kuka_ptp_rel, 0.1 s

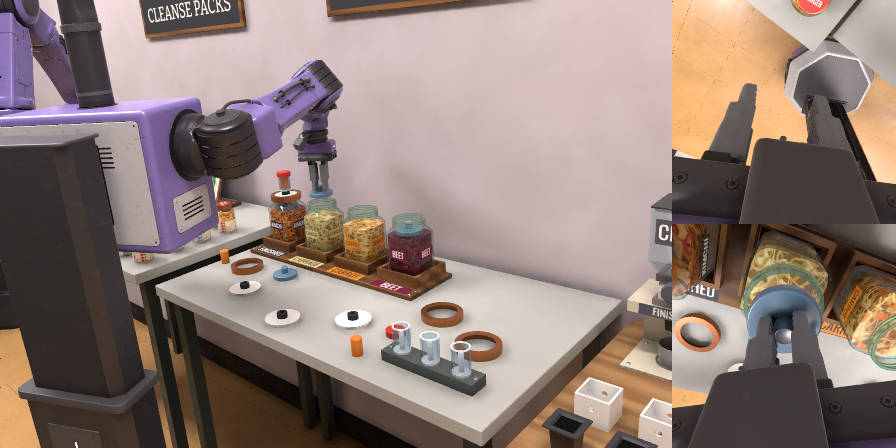R joints 106 15 51 54 -30 -87 50, 647 -165 196, -1 0 -100, 7 -100 0, 17. L joints 169 0 -16 129 17 -48 -7, 381 330 262, 0 0 -100, 0 -100 0, 46. Torso joints 800. Base. Camera -824 -778 593, 89 35 -30, 34 -94 -9

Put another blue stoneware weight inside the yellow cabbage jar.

R: PTP_REL {A1 -0.13, A2 -0.12, A3 0.02, A4 -0.29, A5 0.07, A6 -0.09, A7 -0.07}
R: GRIP(9.8)
L: PTP_REL {A1 -0.13, A2 0.03, A3 0.01, A4 -0.12, A5 0.01, A6 -0.03, A7 0.02}
